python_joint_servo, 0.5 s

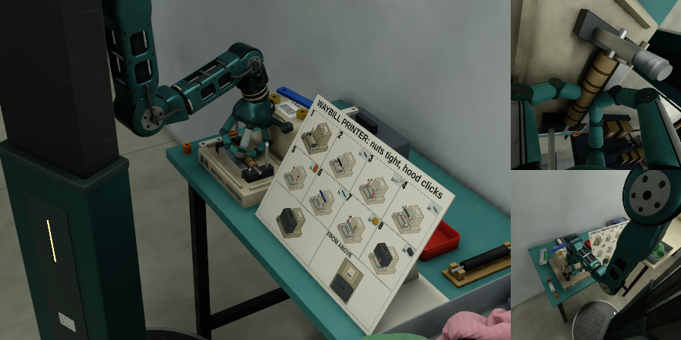R joints 16 -5 109 -4 -88 -170, 316 -66 62, -35 15 -92, -83 41 38, 13, tips 0 -30 137, 6 3 135, -6 4 135. Torso joints 758. Base. Camera -843 -955 994, 68 49 -55, 59 -81 0
arm.servo_j([0.273, -0.080, 1.909, -0.072, -1.534, -2.972])
arm.gripper.move(0.013)
arm.move_thumb(0.000, -0.030, 0.137)
arm.move_index(0.006, 0.003, 0.135)
arm.move_middle(-0.006, 0.004, 0.135)
torso.move(0.758)
base.move(0.000, 0.000, 0.000)

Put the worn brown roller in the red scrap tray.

arm.servo_j([0.272, -0.062, 2.013, -0.072, -1.654, -2.979])
arm.gripper.move(0.010)
arm.move_thumb(0.000, -0.018, 0.131)
arm.move_index(-0.009, -0.006, 0.121)
arm.move_middle(0.009, -0.005, 0.122)
